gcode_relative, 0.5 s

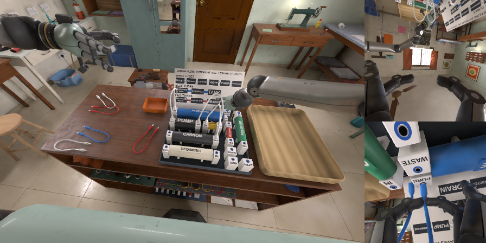R 712 -204 931, 61 -2 -79, 13 99 7, 1, tips 0 -11 126, 23 78 145, 0 7 128, -23 78 145. L 532 238 1314, 23 -96 -17, 97 23 -1, 42, tips 0 31 129, 23 -100 132, 0 -29 131, -23 -100 131. Base. Head 6 50. Camera 127 10 1475, 63 6 -77, 10 -100 0

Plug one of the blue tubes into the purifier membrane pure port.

T1 G91 G1 X4.6 Y-0.3 Z-6.5 A0.0 B0.0 C0.0 S0.0
T2 G91 G1 X0.0 Y0.0 Z0.0 A0.0 B0.0 C0.0 S41.9
